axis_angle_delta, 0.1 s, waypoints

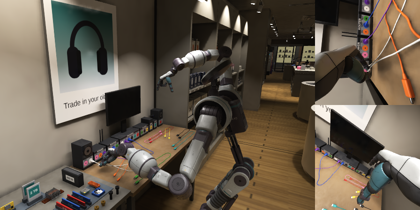R 584 -140 509, 0 0 -100, 100 0 0, 85, tips 21 -14 152, 22 129 153, 8 55 93. L 724 517 61, 56 50 -66, -74 66 -12, 0, tips 19 -45 153, 25 -72 156, 9 -55 79. Base. Camera -320 1540 835, 49 -84 -24, -86 -50 1

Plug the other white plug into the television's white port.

right position: 0.0 0.0 0.0; rotation: 0.82 -0.55 0.14 0.1; gripper: 8.6; thumb: 0.0 0.0 0.0; index: 0.0 0.0 0.0; middle: 0.0 0.0 0.0
left position: 0.8 -15.6 3.0; rotation: 0.01 0.00 -1.00 19.7; gripper: 0.0; thumb: 0.3 -1.4 -0.4; index: 0.3 1.6 -0.6; middle: 0.0 0.0 0.0
base: 0.0 0.0 0.0
